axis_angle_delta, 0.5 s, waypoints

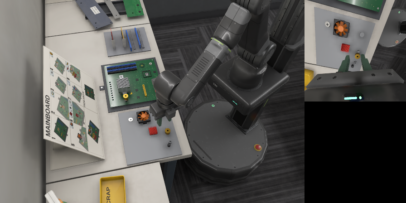R 544 -10 924, 0 0 -100, -99 12 0, 35. Base. Camera 948 420 1882, -36 -45 -82, -79 61 1

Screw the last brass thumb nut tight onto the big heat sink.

position: -0.5 2.3 -1.9; rotation: 0.25 -0.06 0.97 1.0
base: 0.0 0.0 0.0
